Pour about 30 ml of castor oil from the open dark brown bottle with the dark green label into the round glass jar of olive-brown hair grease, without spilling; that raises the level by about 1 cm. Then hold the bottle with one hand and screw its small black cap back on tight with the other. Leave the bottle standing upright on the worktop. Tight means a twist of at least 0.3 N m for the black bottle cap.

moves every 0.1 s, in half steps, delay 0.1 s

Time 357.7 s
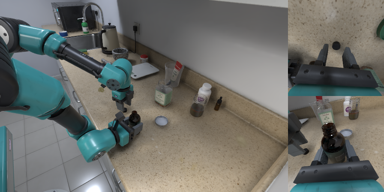C537 R495618359571514569570500428047 L479623387500600500555500583042

L502512502
L502510502
L500510500
L500512500
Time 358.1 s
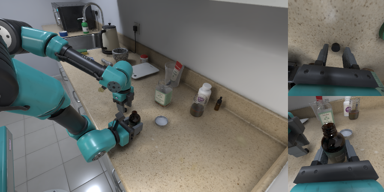C537 R495618359571514569570500428047 L479625387500600500555500583042

L500512500
L502510500
L502510500
L500512500
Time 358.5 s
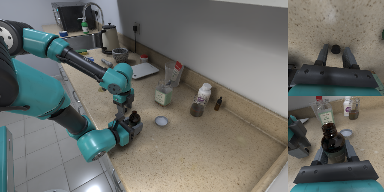C537 R495618359571514569570500428047 L479628387500600500555500583042

L498512500
L500512500
L500512500
R500500500 L500500500
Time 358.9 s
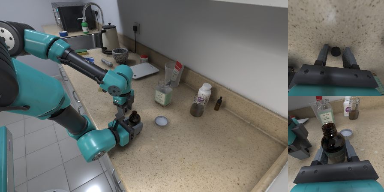C537 R495618359571514569570500428047 L479629387500600500555500583042

hold
hold
hold
hold
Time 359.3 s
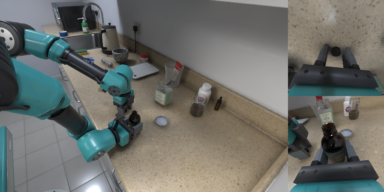C537 R495618359571514569570500428047 L479629387500600500555500583042

hold
L502500500500500500460
L502500500500500500460
L500500500500500500460
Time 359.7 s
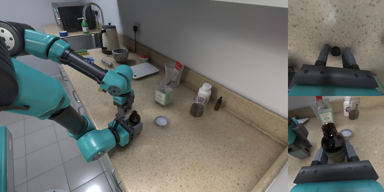C537 R495618359571514569570500428047 L479629387500600500555500583031

hold
hold
hold
hold
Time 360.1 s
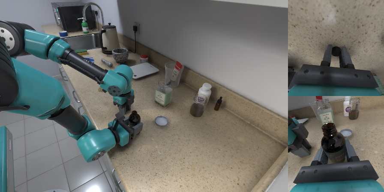C537 R495618359571514569570500428047 L479629387500600500555500583024

hold
hold
hold
hold
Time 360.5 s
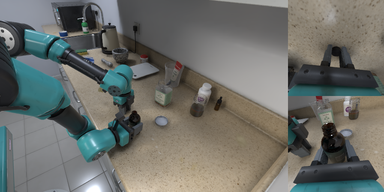C537 R495618359571514569570500428047 L479629387500600500555500583024

hold
hold
hold
hold
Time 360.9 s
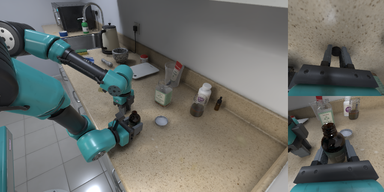C537 R495618359571514569570500428047 L479629387500600500555500583024

hold
hold
hold
hold
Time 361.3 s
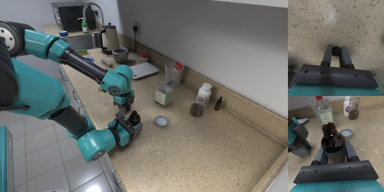C537 R495618359571514569570500428047 L479629387500600500555500583024

L500482500
L500460498
L505436492
L507422485
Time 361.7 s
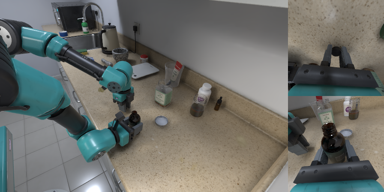C537 R495618359571514569570500428047 L479621386500600500555500583024

L512414473
L517416463
L522420452
L527426440
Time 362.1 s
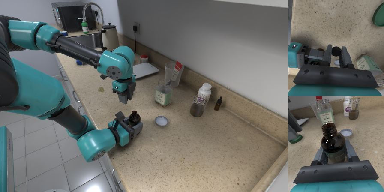C537 R495618359571514569570500428047 L483603379500600500555500583024

L534444428
L536464425
L534488428
L527508440
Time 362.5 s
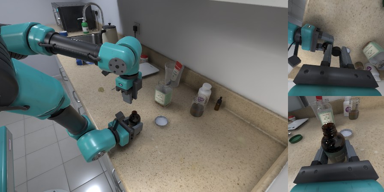C537 R495618359571514569570500428047 L490594363500600500556500583024

L519524459
L512526475500500498500
L505518490
hold
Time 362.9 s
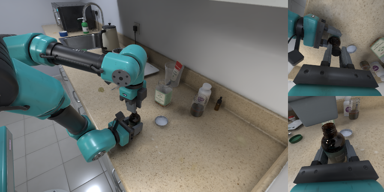C537 R495618359571514569570500428047 L493599357500600500555500583024

hold
hold
hold
hold
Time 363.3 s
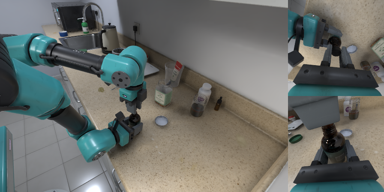C537 R495618359571514569570500428047 L493599357500600500555500583024

hold
hold
hold
hold
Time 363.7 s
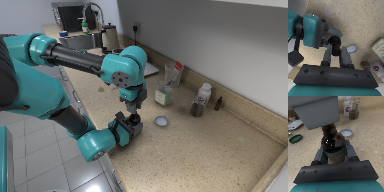C537 R495618359571514569570500428047 L493599357500600500555500583024

hold
hold
hold
hold
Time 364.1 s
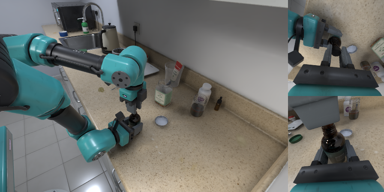C537 R495618359571514569570500428047 L493599357500600500555500583024

hold
hold
hold
hold
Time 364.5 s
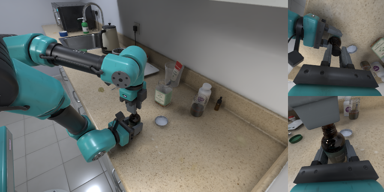C537 R495618359571514569570500428047 L493599357500600500555500583024

hold
hold
L500504494
L503510488
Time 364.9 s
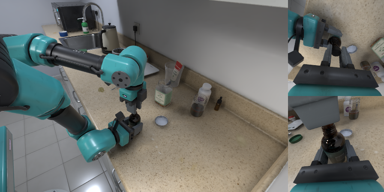C537 R495618359571514569570500428047 L493599356500600500555500583024

L503510490
L500508496
hold
L500504500
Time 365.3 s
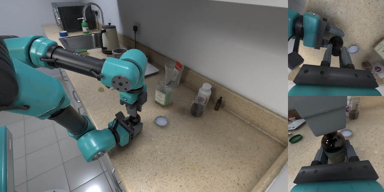C537 R495618359571514569570500428047 L493601355500600500555500583024

hold
L502504502
L500504502
L498504502
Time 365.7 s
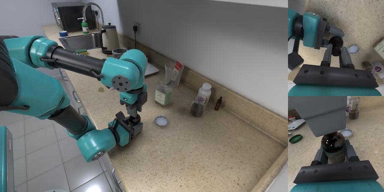C537 R495618359571514569570501428047 L493601355501600500555500583024

L496504500
L498504498
L500504498
L502504498
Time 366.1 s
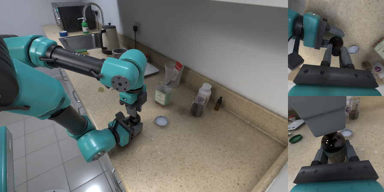C537 R495618359571514569570501428047 L493601355501600500555500583024

L502504500
L502506502
hold
L500510500
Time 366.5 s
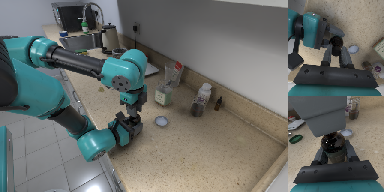C537 R495618359571515569570501428047 L493601355501600500555500583024

hold
hold
hold
hold
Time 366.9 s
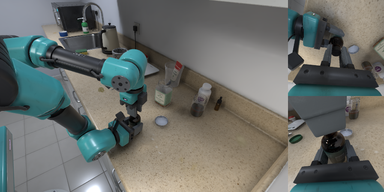C537 R495618359571514569570501428047 L493601355501600500555500583024

hold
hold
hold
hold
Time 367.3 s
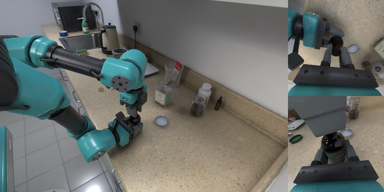C537 R495618359571514569570501428047 L493601355501600500555500583024

hold
hold
hold
hold
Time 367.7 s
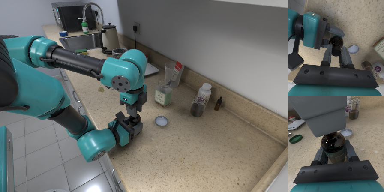C537 R495618359571514569570501428047 L493601355501600500555500583024

hold
hold
hold
hold
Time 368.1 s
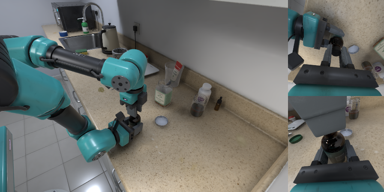C537 R495618359571514569570501428047 L493601355501600500555499583024

hold
hold
hold
hold
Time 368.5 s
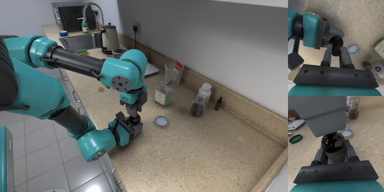C537 R495618359571514569570501428047 L493601355501600500555499583024

hold
hold
hold
hold
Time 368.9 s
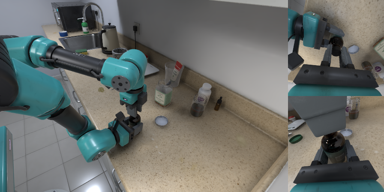C537 R495618359571514569570501428047 L493601355501600500555500583024

hold
hold
hold
hold
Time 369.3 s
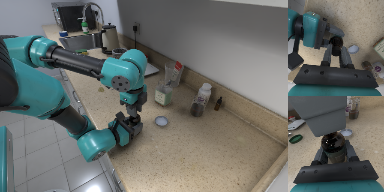C537 R495618359571514569570501428047 L493601355501600500555499583024

hold
hold
hold
hold
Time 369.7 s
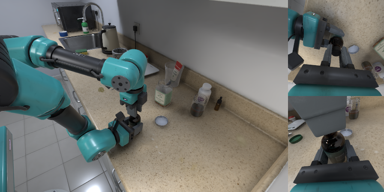C537 R495618359571514569570501428047 L493601355501600500555499583024

hold
hold
hold
hold
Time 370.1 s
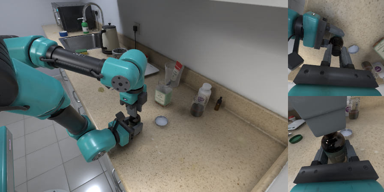C537 R495618359571514569570501428047 L493601355501600500555499583024

hold
hold
hold
hold
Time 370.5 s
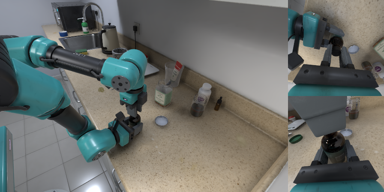C537 R495618359571514569570501428047 L493601355501600500555499583024

hold
hold
hold
hold
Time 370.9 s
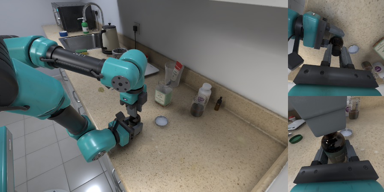C537 R495618359571514569570501428047 L493601355501600500555499583024

hold
hold
hold
hold
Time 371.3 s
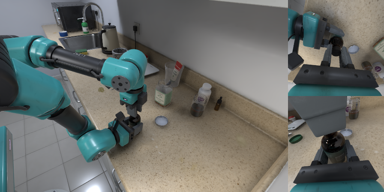C537 R495618359571514569570501428047 L493601355501600500555499583024

hold
hold
hold
hold
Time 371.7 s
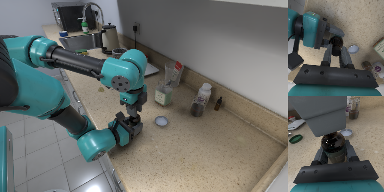C537 R495618359571514569570501428047 L493601355501600500555499583024

hold
hold
hold
hold
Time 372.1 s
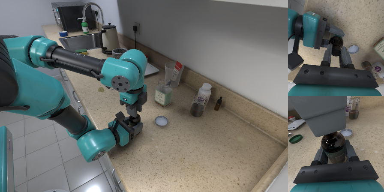C537 R495618359571514569570501428047 L493601355501600500555499583024

hold
hold
L500506500
L500504500
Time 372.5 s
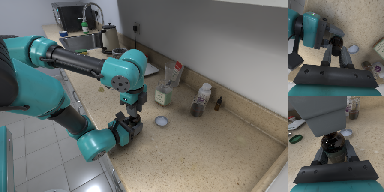C537 R495618359571514569570501428047 L493601355501600500555499583024

hold
L502504498
hold
L502504498
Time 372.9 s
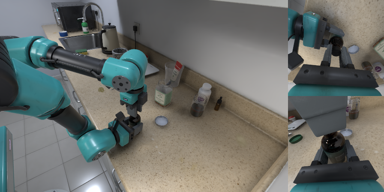C537 R495618359571514569570501428047 L494601355500600500555500583024

hold
L500502500
hold
L500504502
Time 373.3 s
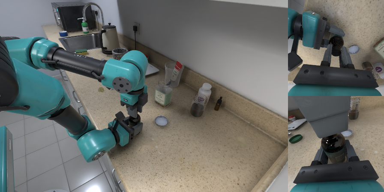C537 R495618359571514569570500428047 L494602355500600500555500583024

hold
hold
L500498500
hold
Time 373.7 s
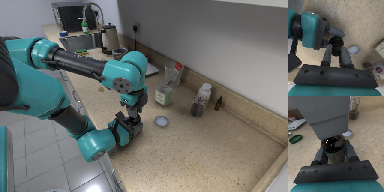C537 R495618359571514569570500428047 L494602355500600500555500583024

hold
hold
hold
hold
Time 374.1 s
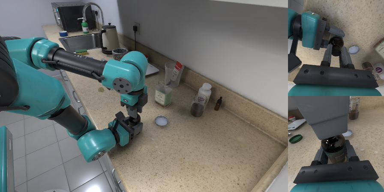C537 R495618359571514569570500428047 L494602355500600500555500583024

hold
hold
hold
hold
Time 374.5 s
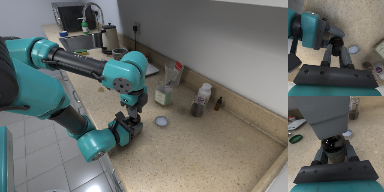C537 R495618359571514569570500428047 L494602355500600500555500583024

hold
L500502500500518500500
L500504500500546500500
L500504500500566500500
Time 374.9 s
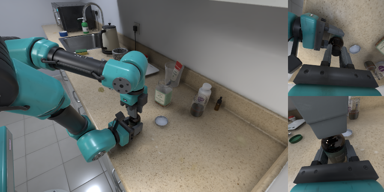C537 R495618359571514569570500428047 L494602355500600500568500573024

L500504500500570500500
L500504500500570500500
L500504502502570500500
L502504502502572500500
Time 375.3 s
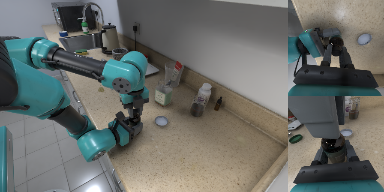C537 R495618359571515569570500428047 L494602355500600500596500528024

L502504502500572500500
L502504502500570500500
L502504502502570498500
L502504502502572498500
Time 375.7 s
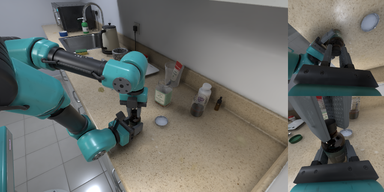C537 R496618359571515569570501428047 L493602355500600500597500475024

L502502502502572498500
L504504502500572500500
L504504500500570500500
L504504500502570498500
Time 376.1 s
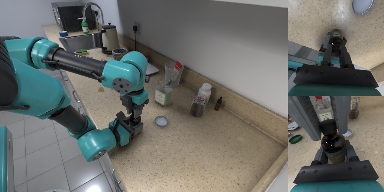C537 R496618359571515569570501428047 L493602355499600500570500429024

L504504500502570498500
L504504500500572498500
L504504500500572498500
L504502500500570498500
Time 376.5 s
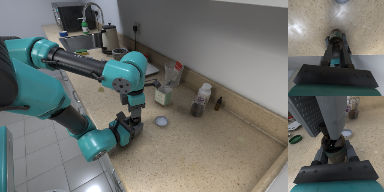C537 R496618359571515569570501428047 L493602355500600500523500403024

L504502498500570498500
L504504498500572498500
L504504498500570498500
L504504498500570498500
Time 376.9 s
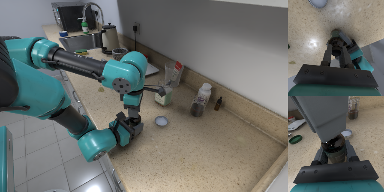C537 R496618359571514569569502428047 L493602355500600500471500404024

L504502498500572498500
L504502496500572498500
L504504496500570498500
L502504496500572498500
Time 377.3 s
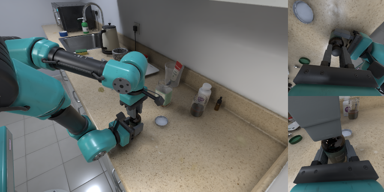C537 R496618359571514569569502428047 L493603355500600500426500433024

L502504496500572498500
L502504496500572498500
L502504496500570500500
L502504496500572500500
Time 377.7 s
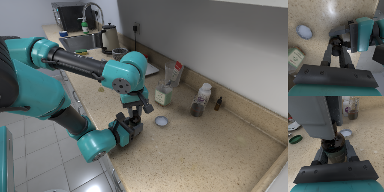C537 R496618359571514569570501428047 L493603355500600500402500480024

L502504496500572500500
L502504496500570498500
L502504496500570498500
L500504496500572500500
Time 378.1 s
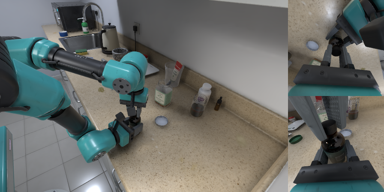C537 R496618359571514569570501428047 L494603355500600500406500534024

L500504496500570500500
L500504496500572500500
L500504496500572500500
L500504496500570500500
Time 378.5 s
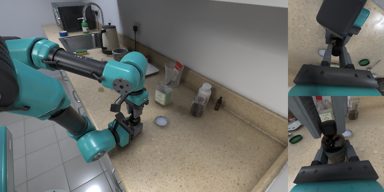C537 R495618359571513569570501428047 L494603355500600500436500577024

L500504496500570500500
L500504498500572500500
L500504498500572500500
L500504498500552500500
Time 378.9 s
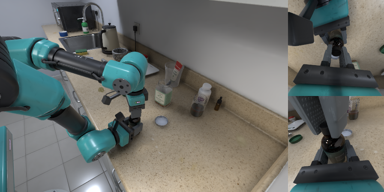C537 R495618359571514569570500428047 L494603355501600500485500599024

L500504498500522500500
hold
hold
hold
